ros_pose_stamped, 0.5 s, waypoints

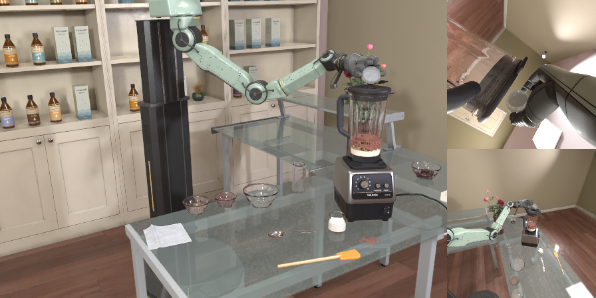R 900 148 556, 57 -82 -4, 82 57 0, 39, tips 20 16 149, 19 94 150, 8 54 76, -13 52 67. Camera 1583 -1383 778, -65 70 -29, 74 68 -4
pose: {position: {x: 0.8996, y: 0.1485, z: 0.5560}, orientation: {x: 0.332, y: 0.640, z: -0.321, w: 0.615}}
gripper: {position: 0.0386}
thumb: {thumb_x: 0.0204, thumb_y: 0.0164, thumb_z: 0.1487}
index: {index_x: 0.0188, index_y: 0.0937, index_z: 0.1498}
middle: {middle_x: 0.0083, middle_y: 0.0545, middle_z: 0.0760}
ring: {ring_x: -0.0135, ring_y: 0.0520, ring_z: 0.0673}

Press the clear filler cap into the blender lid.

pose: {position: {x: 0.9000, y: 0.1471, z: 0.5397}, orientation: {x: 0.333, y: 0.643, z: -0.318, w: 0.612}}
gripper: {position: 0.0236}
thumb: {thumb_x: 0.0209, thumb_y: 0.0303, thumb_z: 0.1472}
index: {index_x: 0.0204, index_y: 0.0805, index_z: 0.1481}
middle: {middle_x: 0.0083, middle_y: 0.0537, middle_z: 0.0764}
ring: {ring_x: -0.0135, ring_y: 0.0521, ring_z: 0.0673}
